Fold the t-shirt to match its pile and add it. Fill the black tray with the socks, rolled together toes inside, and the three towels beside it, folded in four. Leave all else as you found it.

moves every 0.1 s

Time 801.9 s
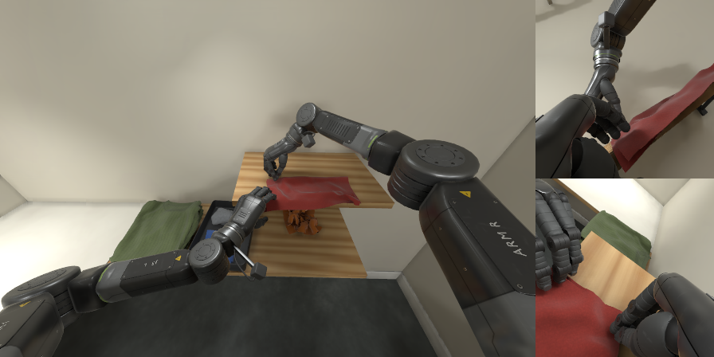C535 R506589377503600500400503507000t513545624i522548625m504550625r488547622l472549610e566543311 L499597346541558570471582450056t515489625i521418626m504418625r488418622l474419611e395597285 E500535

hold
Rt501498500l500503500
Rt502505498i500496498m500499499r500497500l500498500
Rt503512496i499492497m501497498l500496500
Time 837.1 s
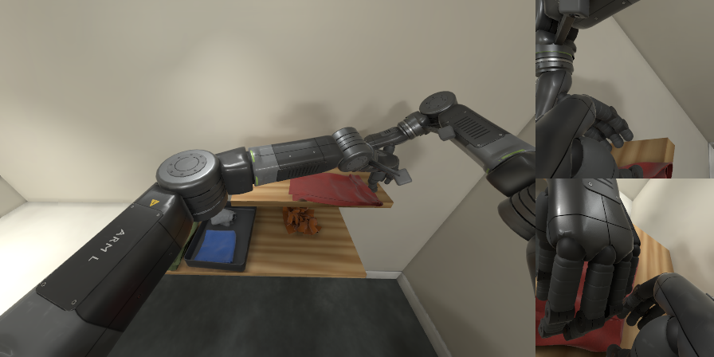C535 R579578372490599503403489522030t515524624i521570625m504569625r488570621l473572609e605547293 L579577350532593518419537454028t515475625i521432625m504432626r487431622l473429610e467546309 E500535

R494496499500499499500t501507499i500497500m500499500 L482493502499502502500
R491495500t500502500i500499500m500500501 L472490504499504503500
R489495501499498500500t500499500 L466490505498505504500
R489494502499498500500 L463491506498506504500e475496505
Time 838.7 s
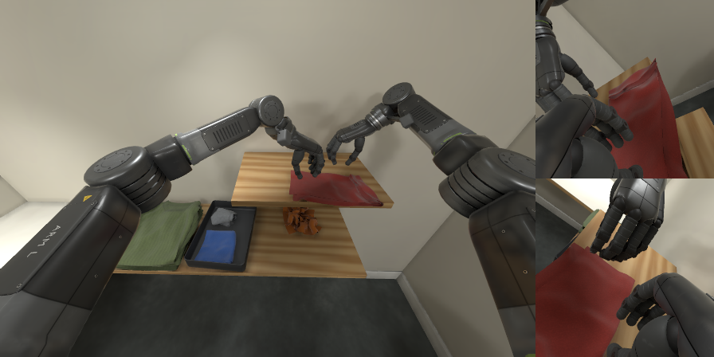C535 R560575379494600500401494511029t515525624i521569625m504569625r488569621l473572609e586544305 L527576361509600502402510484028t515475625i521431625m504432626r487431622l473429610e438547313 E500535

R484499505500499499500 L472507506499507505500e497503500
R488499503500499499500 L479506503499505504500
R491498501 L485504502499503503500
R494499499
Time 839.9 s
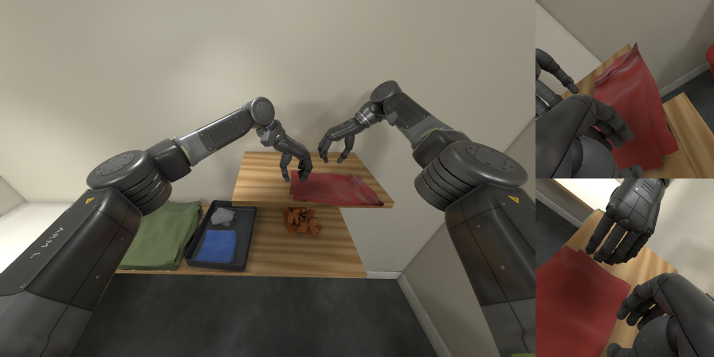C535 R554575382495600500401495510029t515525624i521569625m504569625r488569621l473572609e578543308 L520580363503600500400503494028t515475625i521432625m504432626r487431622l473429610e439549313 E500535

L511517495500503500500
L506516496
L502512498
L500509498
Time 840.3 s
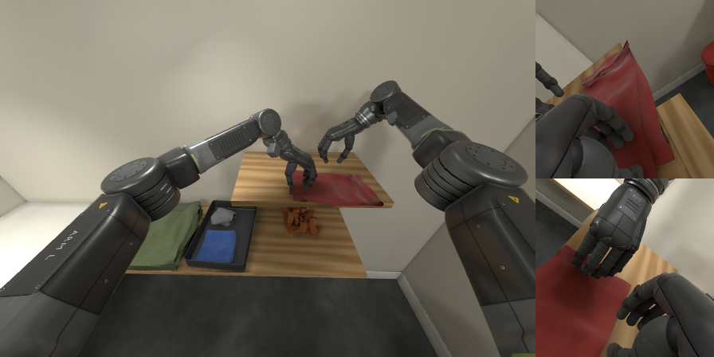C535 R554575382495600500401495510029t515525624i521569625m504569625r488569621l473572609e578543308 L524588362503600500400503497028t515475625i521432625m504432626r487431622l473429610e441553314 E500535

hold
L499501498
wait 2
L499499499
L499500499
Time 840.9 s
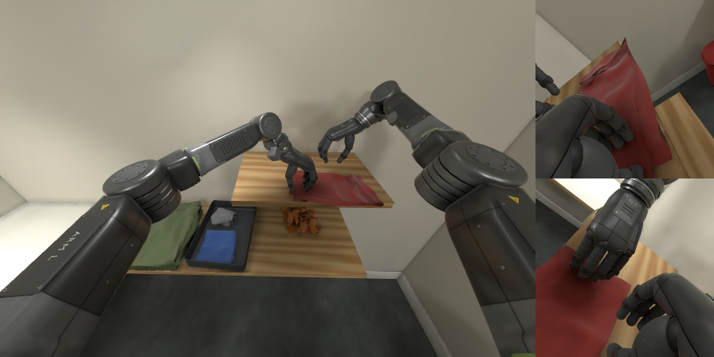C535 R554575382495600500401495510029t515525624i521569625m504569625r488569621l473572609e578543308 L524589362503600500400503497028t515475625i521432625m504432626r487431622l473429610e441554314 E500535

L499501498
L499501498
L498501499
L498501499
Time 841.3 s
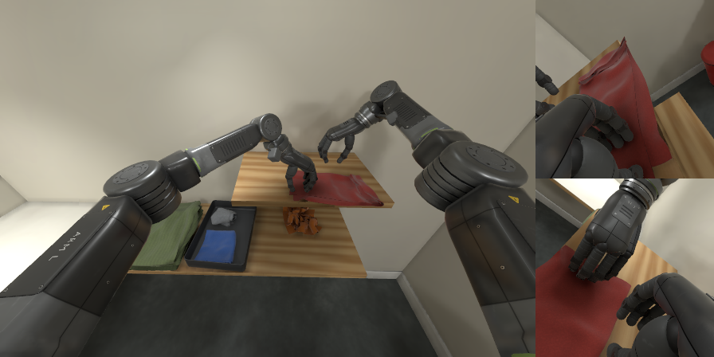C535 R554575382495600500401495510029t515525624i521569625m504569625r488569621l473572609e578543308 L525590362503600500400503497028t515475625i521432625m504432626r487431622l473429610e441554314 E500535

L499502499
hold
hold
R499499498 L499501499t500501500
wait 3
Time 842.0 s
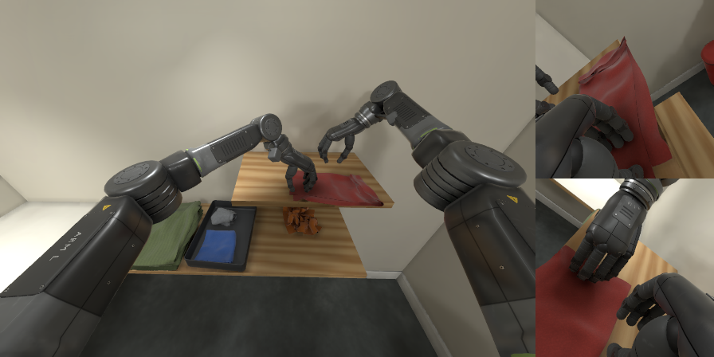C535 R554575382495600500401495510029t515525624i521569625m504569625r488569621l473572609e578543308 L525590362503600500400503497029t515475624i521432625m504432626r487431622l473429610e441554314 E500535

L498501498501500499500t499495500i500504500m500506500r500506500l500505500
hold
Lt500495500i500504500m500506500r500506500l500505500
L499502499500500499500t500495500i500504500m500506500r500506500l500506500
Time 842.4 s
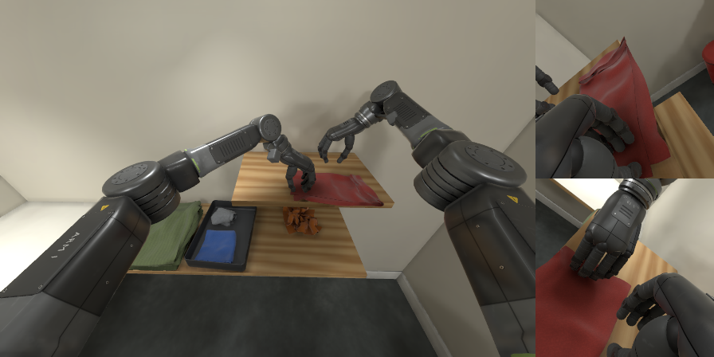C535 R554575382495600500401495510029t515525624i521569625m504569625r488569621l473572609e578543308 L524590362504600501400504497019t515471625i521436625m504438626r487437622l472435610e441554314 E500535

Lt500495500i500504500m500506500r500506500l500506500
Lt500495500i500504500m500506500r500506500l500506500
Lt500495499i500504500m500506499r500506500l500506499
Lt500494499i500504500m500506499r500506500l500506499
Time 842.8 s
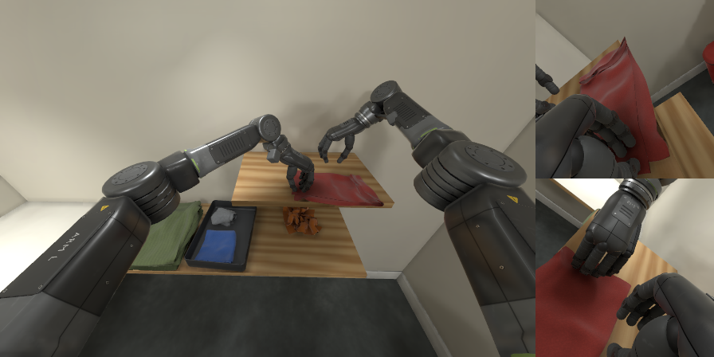C535 R554575382495600500401495510029t515525624i521569625m504569625r488569621l473572609e578543308 L524590362504600501400504497008t515466624i521441625m504445625r487445622l472443609e440555314 E500535

Lt500495500i500505500m500506500r500506500l500506500
Li500505500r500506500l500505500
L499500498t500496500i500505500m500505500r500505499l500505500
Lt501494500i500505500m500505500l501504500
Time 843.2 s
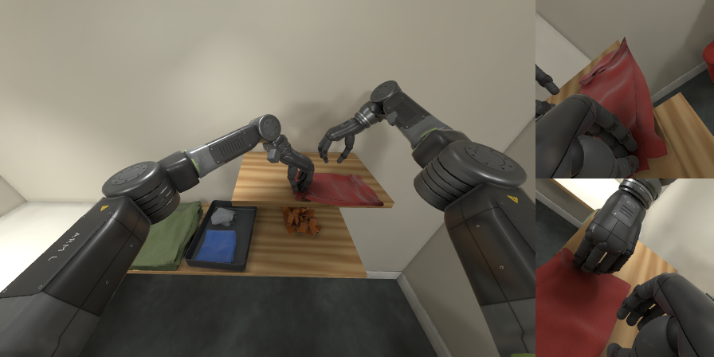C535 R554575382495600500401495510029t515525624i521569625m504569625r488569621l473572609e578543308 L524590362504600501400504497000t514463625i521446626m504451626r487452622l472449609e440555314 E500535

Lt501493500i500505500
L499500499t501493500i500506499
Lt501492499i500506498
Lt501493498i500503499m500502498
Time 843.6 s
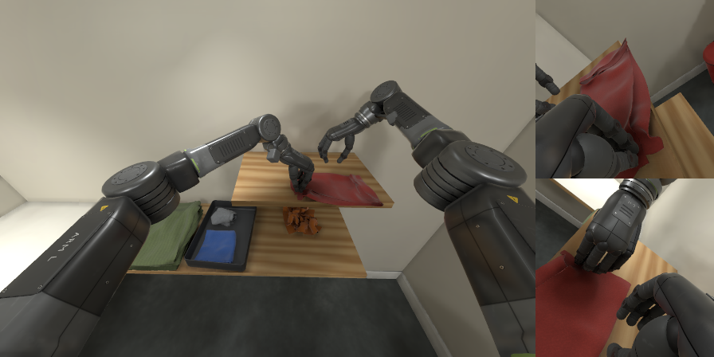C535 R554575382495600500401495510029t515525624i521569625m504569625r488569621l473572609e578543308 L524590362504600501400504497000t514460626i522450625m504453626r487453621l473451609e440555314 E500535

Lt501487495i499506498m500504498
Lt502481492i498510496m500505497
Lt502480491i498512495m501505497
hold
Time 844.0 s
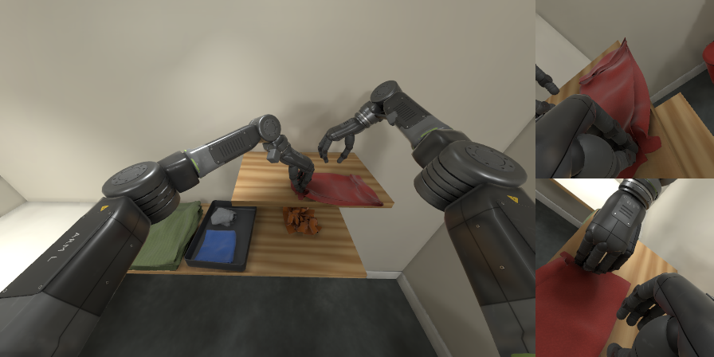C535 R554575382495600500401495510029t515525624i521569625m504569625r488569621l473572609e578543308 L524590362504600501400504497000t514455624i521449626m504454625r487453621l473451609e440555314 E500535

hold
Lt503483493
hold
L499498498
L499496498
L499492499
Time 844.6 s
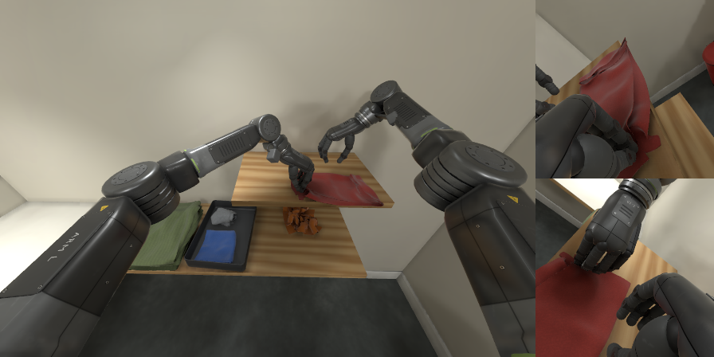C535 R554575382495600500401495510029t515525624i521569625m504569625r488569621l473572609e578543308 L524590362504600501400504497000t514455624i521449626m505454625r487453621l473451609e440555314 E500535

L499487499
L499486498
L499487498
L499490498
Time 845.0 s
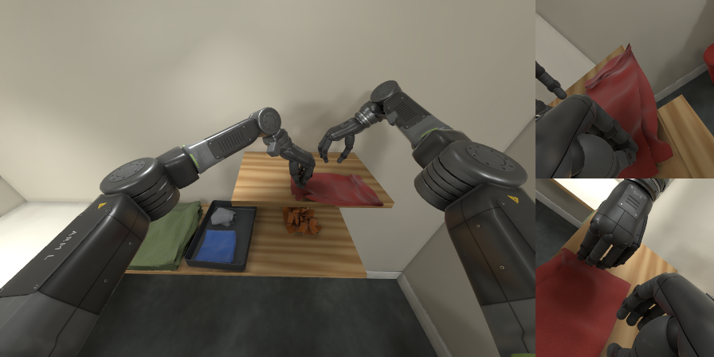C535 R554575382495600500401495510029t515525624i521569625m504569625r488569621l473572609e578543308 L524585362504600501400504497000t514455624i521448626m505454625r487453621l473451609e441552314 E500535

L499492499t501499500i500503499m499497500r500497500l500496500
L499494499
hold
Lt500499499i500503499m500498500
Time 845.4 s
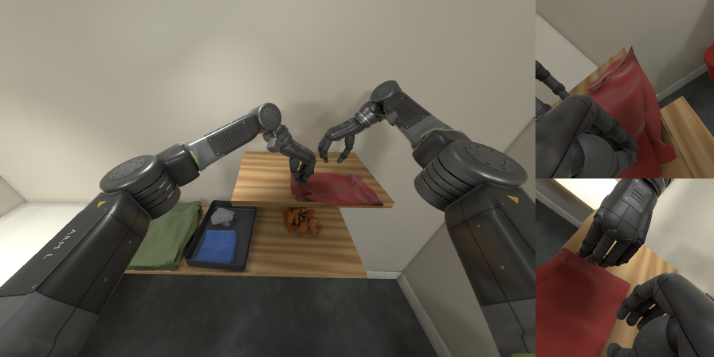C535 R554575382495600500401495510029t515525624i521569625m504569625r488569621l473572609e578543308 L525583362504600501400504497000t515456624i521448626m504451625r487450621l473447609e441551313 E500535

Li500502499
hold
Lt501497499i500503499
Lm500501500
Lr500499500
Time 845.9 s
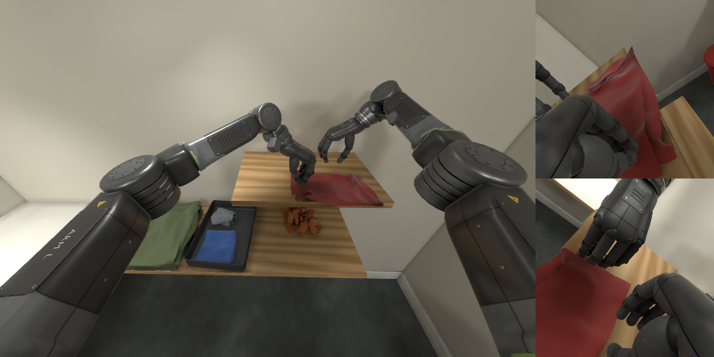C535 R554575382495600500401495510029t515525624i521569625m504569625r488569621l473572609e578543308 L525583362504600501400504497000t515457624i522448626m504450625r487450621l473447609e441551314 E500535

L500501499500501501500t500503500i500498500m500495500r500494501l499495500
L501503500499501502500t500514501i500488501m500489501r500486501l499489501
L501503499t500521501i500484501m499477503r500483501l500486500
L500503499500500501500t500518500i500481500m500485500r501489499l500486500
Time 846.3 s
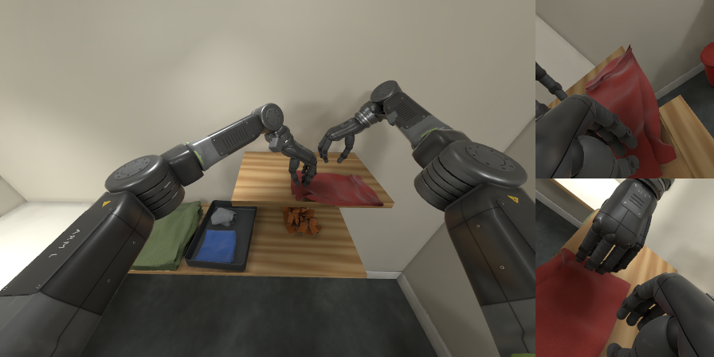C535 R554575382495600500401495510029t515525624i521569625m504569625r488569621l473572609e578543308 L525584362502600500400502498014t515468625i522438627m504439626r487437622l472437610e444551313 E500535

L499504499i500490499m500490499r500491499l500490499
L499504499l500494500
L499504499t501500500i499500499
L499504499
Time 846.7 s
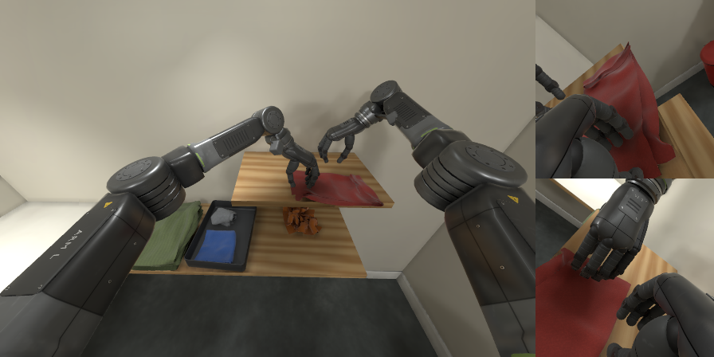C535 R554575382495600500401495510029t515525624i521569625m504569625r488569621l473572609e578543308 L525586362502600500400502498034t515478624i522429626m504429625r487429621l472427610e444552314 E500535

L499505499
L499505499
L499504498
L499503498
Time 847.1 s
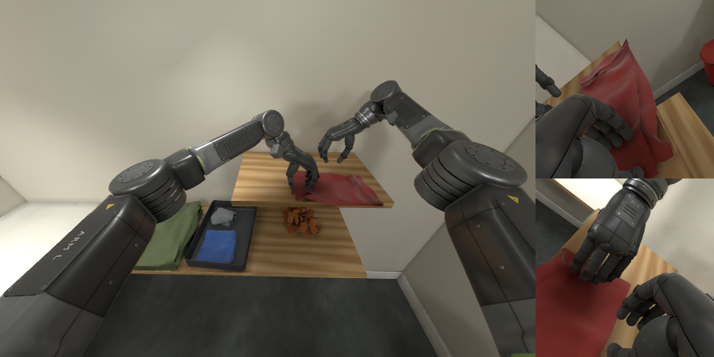C535 R554575382495600500401495510029t515525624i521569625m504569625r488569621l473572609e578543308 L526589362502600500400502498033t515477624i521429625m504429625r487429621l472427610e444554314 E500535

L498502499
L498500499
hold
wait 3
L499500499
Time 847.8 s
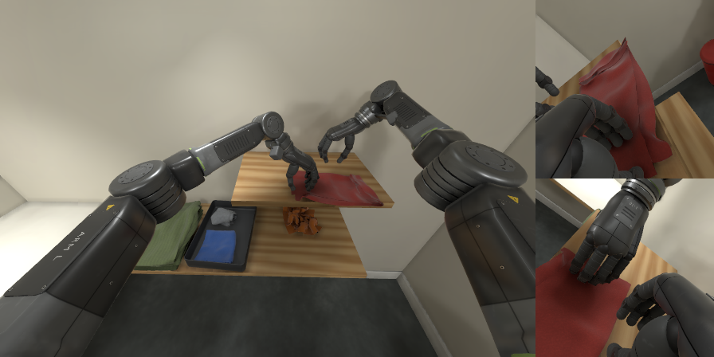C535 R554575382495600500401495510029t515525624i521569625m504569625r488569621l473572609e578543308 L525589362502600500400502498033t515477624i521429625m504429625r487429621l472427610e443554314 E500535

L499501499
L499502498
L499502498
L499503498
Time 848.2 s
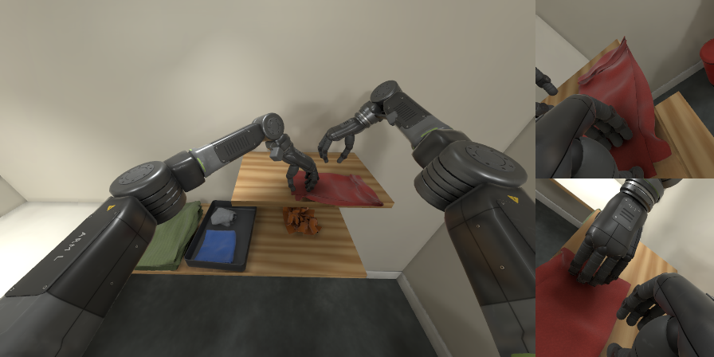C535 R554575382495600500401495510029t515525624i521569625m504569625r488569621l473572609e578543308 L526590362502600500400502498033t515477624i521429625m504429625r487429621l472427610e443555314 E500535

hold
L499503498
L499503499
Lt500501500i501500500
L498502499
Lm501500500
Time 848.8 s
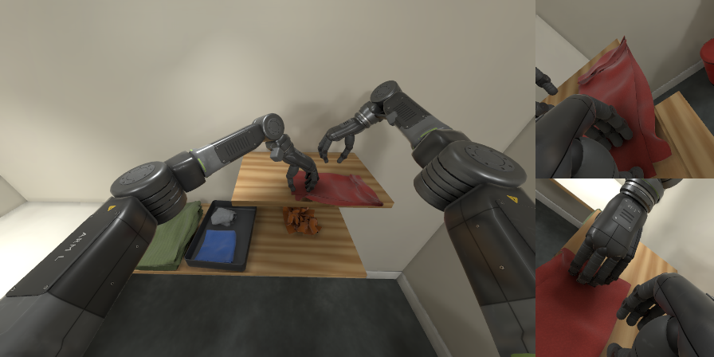C535 R554575382495600500401495510029t515525624i521569625m504569625r488569621l473572609e578543308 L526590363502600500400502498033t515477624i521429625m504429625r487429621l472427610e444555314 E500535

hold
Li500501500
Lt500501501
hold
Lt500496500i500505500m500505500r500504500l500504500
Lt500495500
Lt500495500i500505500m499505500r500504500l500505499
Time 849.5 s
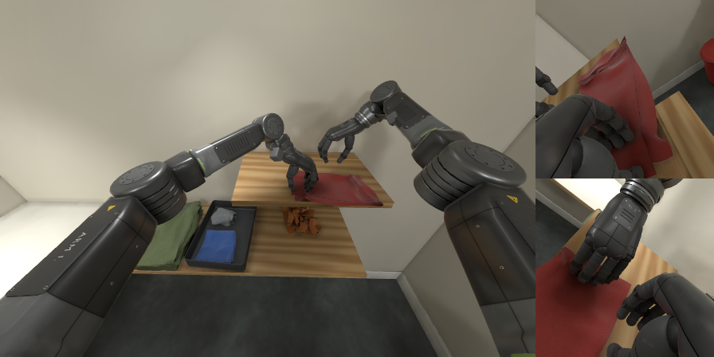C535 R554575382495600500401495510029t515525624i521569625m504569625r488569621l473572609e578543308 L525590363502600500400502498028t515475624i521432625m505433625r487431621l472430610e443555314 E500535

Lt500495500i500505500m499505500r500504500l501506500
L499501498t500495500i500505500m500505500r500504500l501506500
Lt500495500i500506500m500505500r500504500l500505500
Lt500494500i500506500m500506500r500504500l500506500
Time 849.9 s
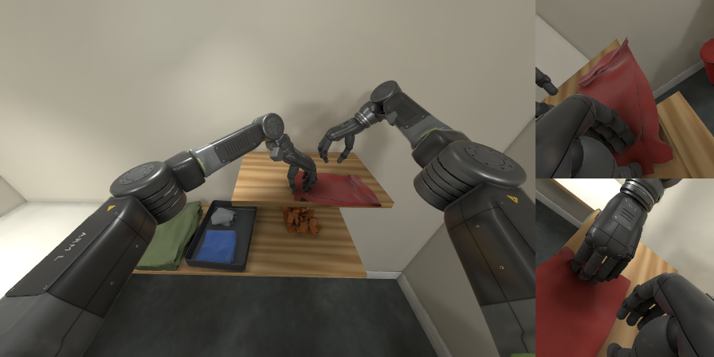C535 R554575382495600500401495510029t515525624i521569625m504569625r488569621l473572609e578543308 L526590362502600500400502498020t514472625i522437626m504438626r487436621l473437609e443555314 E500535

L499502499t501493500i499506500m500506500r500504500l500505500
Lt501492499i499507499m500506499r500504500l500505500
Lt501491499i500508499m500506499r500504500l500506500
L498502499t501491499i500508499m500506499r500504500l500506500
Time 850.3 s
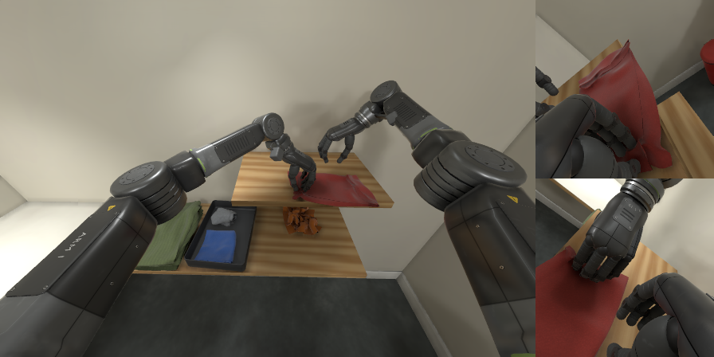C535 R554575382495600500401495510029t515525624i521569625m504569625r488569621l473572609e578543308 L526590363502600500400502498008t514467625i521443626m504445625r487441621l472443609e444555314 E500535

Lm500505500r500504500l500506500
Lt500493499i500506499m500505500r500505500l500506500
Lt500497499i500502500m500505500r500505500
L498502498t500495499i500502500m500501500r500506500
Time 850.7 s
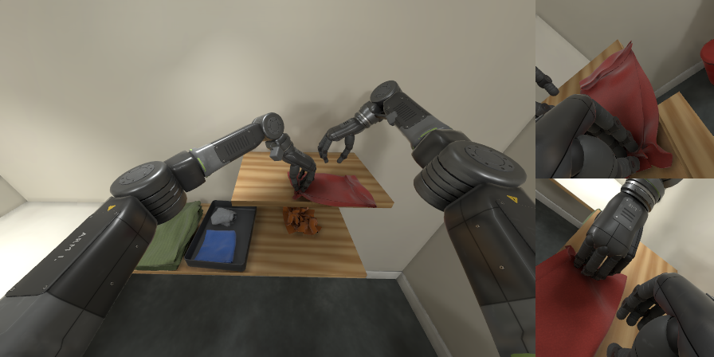C535 R554575382495600500401495510029t515525624i521569625m504569625r488569621l473572609e578543308 L526590363502600500400502498001t515465625i521448626m504449626r487446621l472450610e444555314 E500535

Lt501484495i499507497m501503498r500507500
L498502499t503473490i498513495m501506497
Lt504467485i498516492m501508495
Li499516493
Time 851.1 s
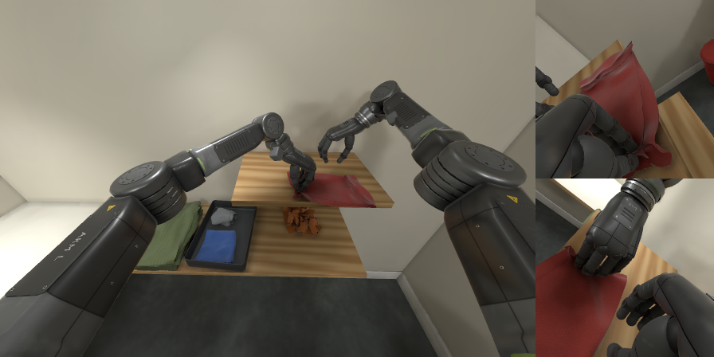C535 R554575382495600500401495510029t515525624i521569625m504569625r488569621l473572609e578543308 L526590363502600500400502498000t515462625i521448626m504449626r487453622l472451610e444555314 E500535

hold
hold
L498501499t505472487
hold
L498502499
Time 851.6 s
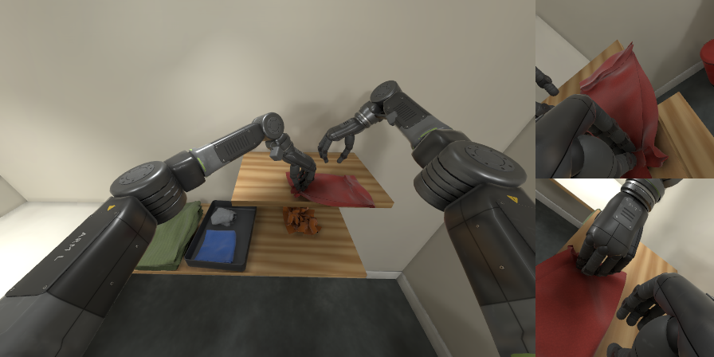C535 R554575382495600500401495510029t515525624i521569625m504569625r488569621l473572609e578543308 L526590363502600500400502498000t513459624i517447626m504450625r487453621l472451610e444555314 E500535

hold
hold
L498501499
hold
hold
L498502499
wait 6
L498498499
L498495499
L499490499
L499486498m501508496
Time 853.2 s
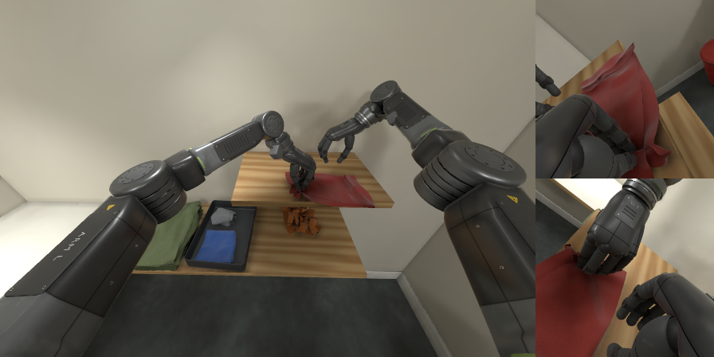C535 R554575382495600500401495510029t515525624i521569625m504569625r488569621l473572609e578543308 L525588362502600500400502498000t513459624i517447626m504450625r487453621l472451610e444554314 E500535

L499485497
L499488497
L499491498
L499493499
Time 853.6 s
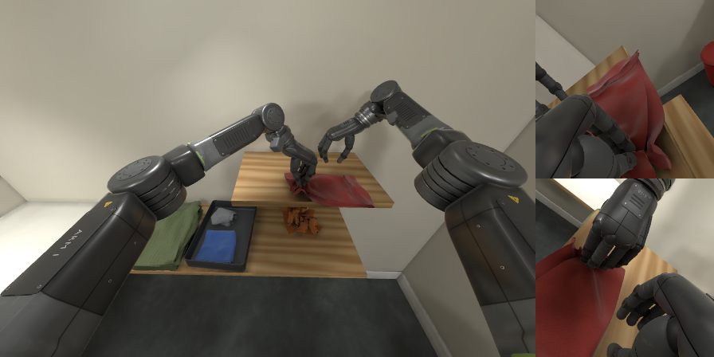C535 R554575382495600500401495510029t515525624i521569625m504569625r488569621l473572609e578543308 L525584362502600500400502498000t513459624i517447626m504450625r487453621l472451610e444552314 E500535

L499495499
hold
hold
hold
hold
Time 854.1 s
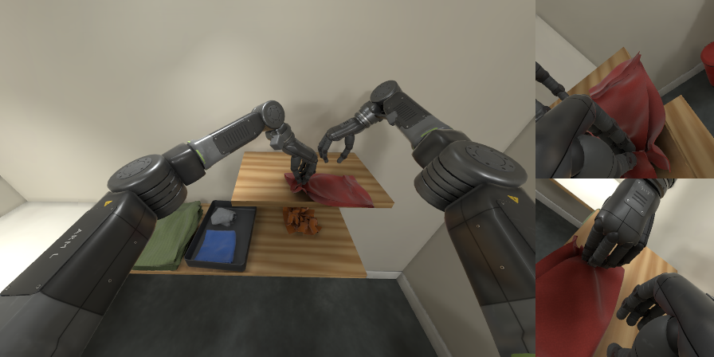C535 R554575382495600500401495510029t515525624i521569625m504569625r488569621l473572609e578543308 L526583362502600500400502498000t513459624i517447626m504450625r487453621l472451610e445551313 E500535

R503499494501503501500t500496500i500504500m500503500r500504500l500503500
R508499489501508502500e544503484
R513499483501513504500i500503500
R513498478502517505500
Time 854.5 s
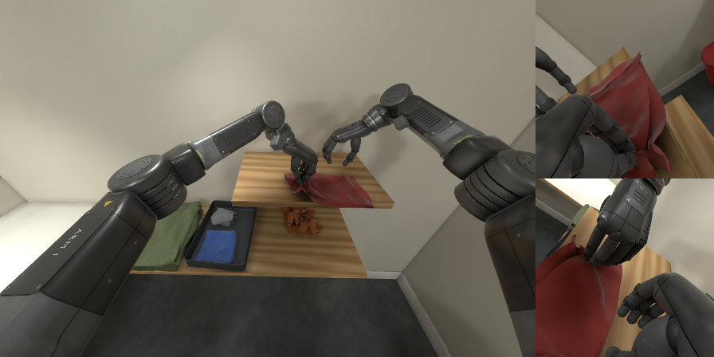C535 R558575378492600502403492522036t515521624i521572625m504572625r488573621l473574609e593544301 L526583362502600500400502498000t513459624i517447626m504450625r487453621l472451610e445551313 E500535

R510499476502519506500
R506499475502519506500
R501499474503518506500
R498499473504518505500e536502462
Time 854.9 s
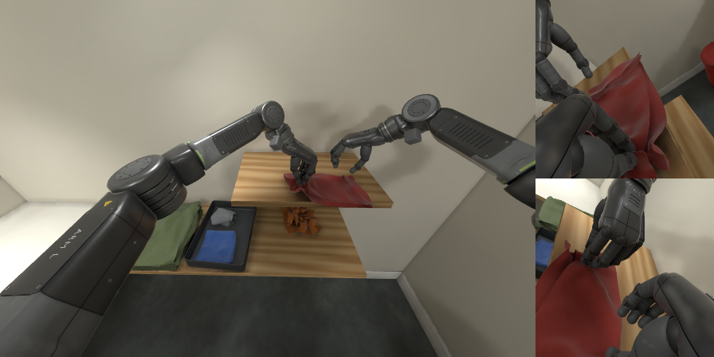C535 R560575370487599508411485543036t515521624i521572625m504572625r488573621l473574609e612547287 L525583362502600500400502498000t513459624i517447626m504450625r487453621l472451610e444551314 E500535

R493501470505518504500
R488502467505518503500
R482505465506518503500
R478506466506519503500
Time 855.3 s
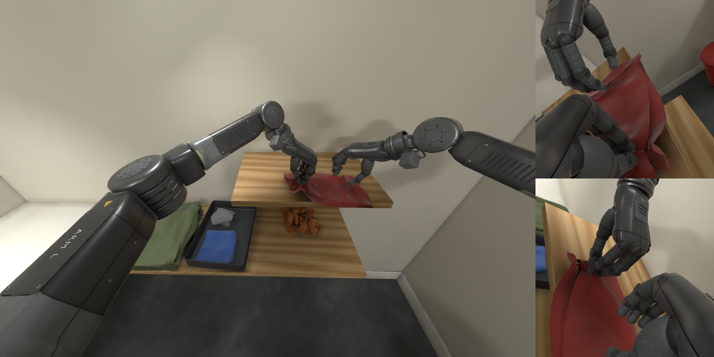C535 R556577359486597519426477563036t515521624i521572625m504572625r488573621l473574609e624547272 L525583363502600500400502498000t513459624i517447626m504450625r487453621l472451610e444551314 E500535

R476508469506518503500
R475509472505517502500
R475512476504515501500
R474515480504514500500
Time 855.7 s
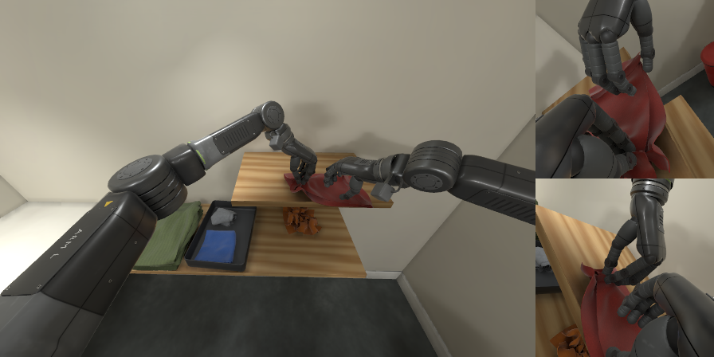C535 R546581347489595530445469577036t515521624i521572625m504572625r488573621l473574609e627547266 L525583363502600500400502498000t513459624i517447626m504450625r487453621l472451610e444551314 E500535

R476517485504512499500
R478516488503510499500
R483512492502508499500e491500516
R487509494502506500500
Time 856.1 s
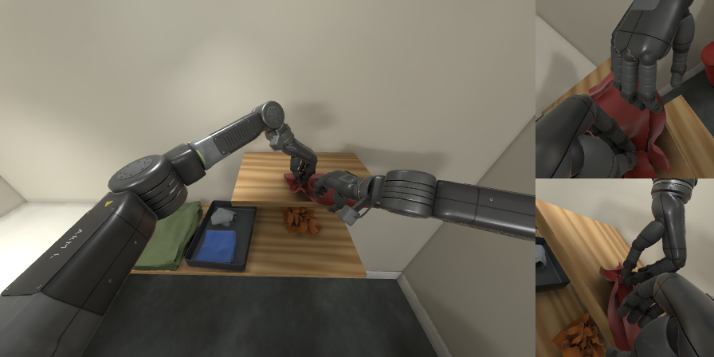C535 R539588343495594535455467583036t515521624i521572625m504572625r488573621l473574609e624548272 L525583363502600500400502498000t513459624i517447626m504450625r487453621l472451610e445551314 E500535

R492504496
hold
hold
hold
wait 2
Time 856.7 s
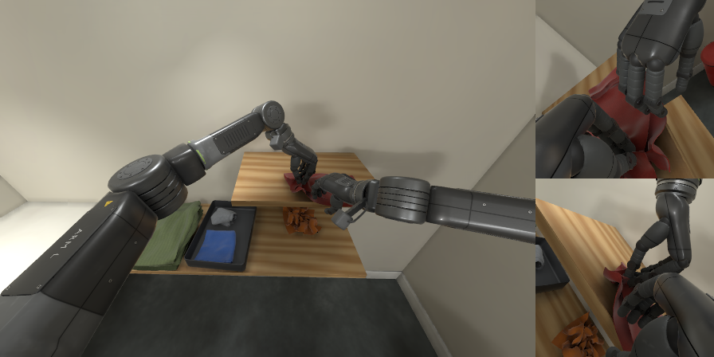C535 R538588343495593536456466583036t515521624i521572625m504572625r488573621l473574609e623548273 L525583363502600500400502498000t513459624i517447626m504450625r487453621l472451610e445551314 E500535

R497503503
R496507505
R496510504
R498508502
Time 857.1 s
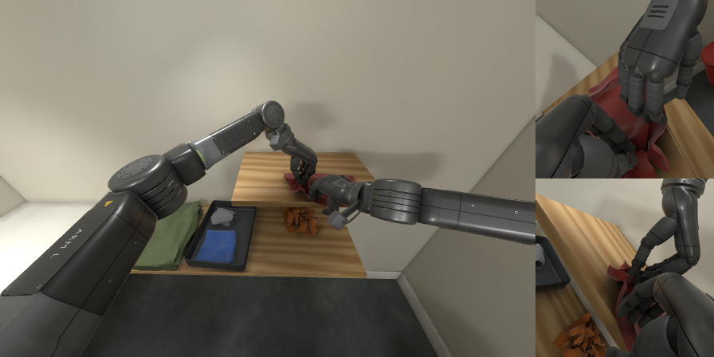C535 R537591345495593536456466583036t515521624i521572625m504572625r488573621l473574609e622549275 L525583363502600500400502498000t513459624i517447626m504450625r487453621l472451610e445551314 E500535

R499506500
R499504499
R499502498
R499501498
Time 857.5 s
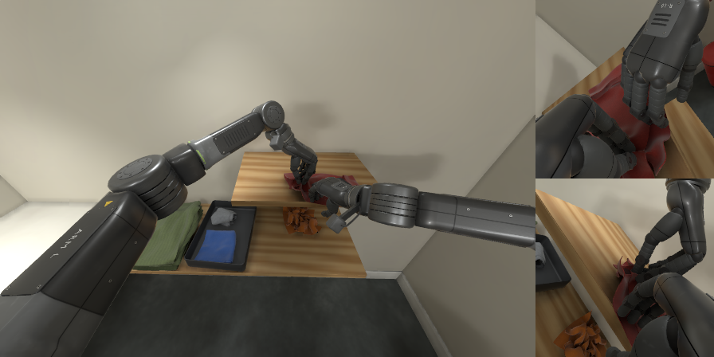C535 R537593345495593536456466583036t515521624i521573625m504572625r488573621l473574609e622550275 L525583363502600500400502498000t513459624i517447626m504450625r487453621l472451610e445551314 E500535

hold
R499501499
hold
Ri501498500
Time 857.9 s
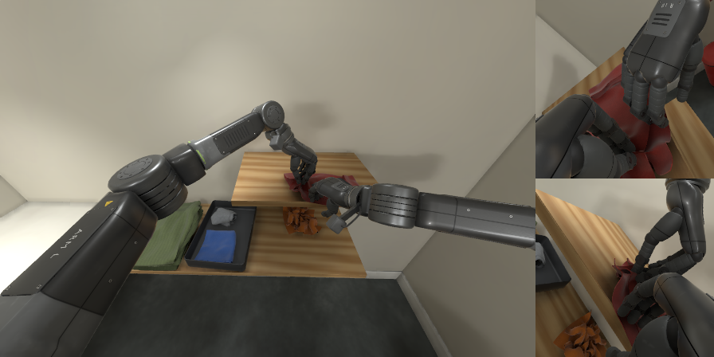C535 R537593345495593536456465583036t515521624i521573625m504572625r488573621l473574609e622551275 L525583363502600500400502498000t513459624i517447626m504450625r487453621l472451610e445551314 E500535

hold
hold
hold
hold
hold
hold
Ri500497500
hold
hold
Ri500497500
hold
hold
hold
hold
hold
Ri500497500
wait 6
Ri500497499
hold
hold
hold
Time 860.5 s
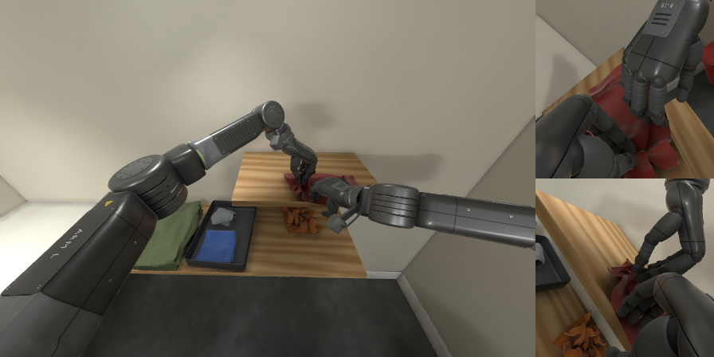C535 R537593345495593536456465583036t515521624i521572625m504572625r488573621l473574609e622551275 L525583363502600500400502498000t513459624i517447626m504450625r487453621l472451610e445551314 E500535

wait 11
Ri500497500
hold
hold
hold
hold
hold
hold
hold
R499503499 Lt505475489i502515494m501507497
R499504499 Lt504480492i503513495m501506497
Lt503484494i502511496m500505498
Lt502487495i501509496m500504498
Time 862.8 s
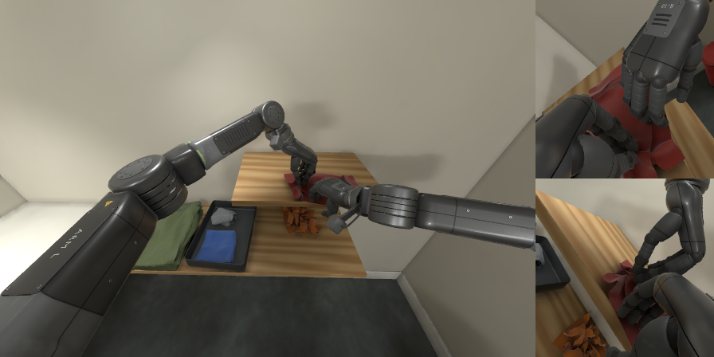C535 R537593345495593537456465583036t515521624i521572625m504572625r488573621l473574609e622551275 L525583363502600500400502498000t515459624i521448626m504449625r487453621l472451610e445551314 E500535

L498498500t501489496i499508497
L497497500t501491497i500507498m501503499
L497496501t501492498
Ri501497499 L497495501i499506498
